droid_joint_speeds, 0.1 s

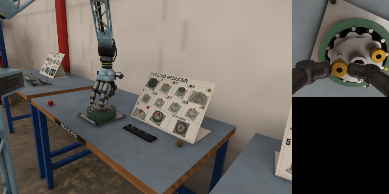R joints 80 45 41 119 -51 37 -156, 442 -413 111, -1 1 -100, -88 47 1, 21, tips 0 -25 158, 30 95 177, 0 19 160, -30 96 176. Torso joints 571. Camera -582 -553 432, 95 -8 -29, -7 -100 5

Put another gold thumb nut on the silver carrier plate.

[-0.08, 0.08, -0.12, 0.01, -0.11, -0.10, 0.08, 0.96, 0.000, 0.000, 0.000, 0.000, 0.000, 0.000, 0.000, 0.000, 0.000, 0.000, 0.000, 0.000, -0.001]
